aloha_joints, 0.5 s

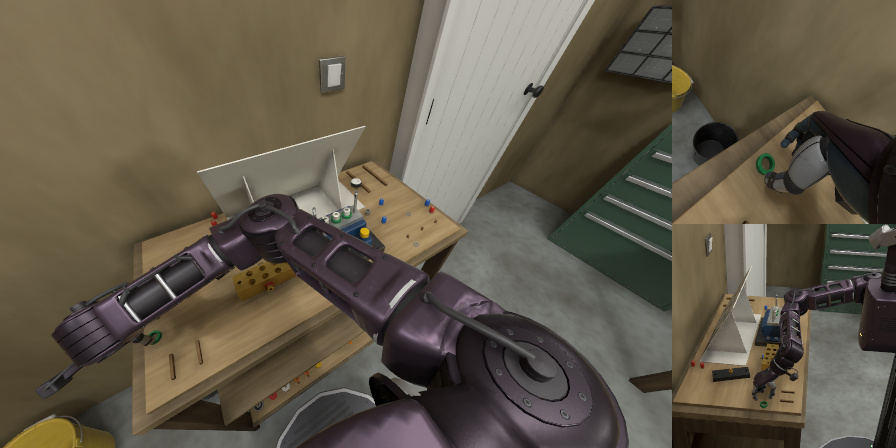R joints 81 -8 -101 87 44 -77 89, 456 209 53, 0 0 -100, 96 27 0, 23, tips 13 14 104, 13 64 105, 5 36 62, -8 34 56, -18 33 50. Torso joints 659. Base. Head -32 47. Camera 119 -43 540, 58 -36 -73, -53 -85 0
[1.419, -0.148, -1.758, 1.512, 0.771, -1.336, 1.547, 0.29, 0.013, 0.014, 0.104, 0.013, 0.064, 0.105, 0.005, 0.036, 0.062, -0.008, 0.034, 0.056, -0.018, 0.033, 0.050, 0.659, 0.000, 0.000, 0.000, -0.558, 0.819]

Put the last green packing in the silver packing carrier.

[1.336, -0.152, -1.760, 1.478, 0.693, -1.327, 1.534, 0.17, 0.013, 0.021, 0.104, 0.013, 0.057, 0.105, 0.005, 0.037, 0.062, -0.008, 0.034, 0.056, -0.018, 0.033, 0.050, 0.659, 0.000, 0.000, -0.001, -0.559, 0.819]
